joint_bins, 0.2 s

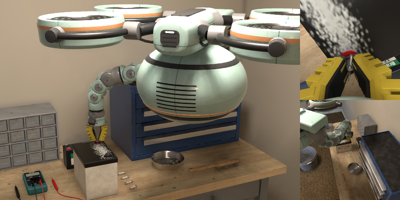R joints -55 27 -25 -2 -6 -25 -98, 216 452 1083, -1 -1 -100, -42 91 0, 5. Torso joints 853. Camera -1219 -326 1754, 89 34 -30, 35 -93 0

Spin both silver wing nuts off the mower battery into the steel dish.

128 128 128 128 128 128 48 0 128
